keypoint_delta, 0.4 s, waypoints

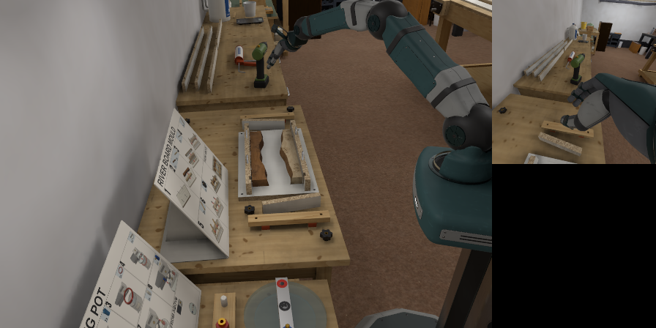R 63 486 1454, -59 80 10, 17 0 99, 31, tips 16 24 125, 23 69 125, 6 70 126. Base. Camera 732, -4 54 84, 100 7 0

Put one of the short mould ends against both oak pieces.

R472658503502501497499500498t500500500i500499500m500500500
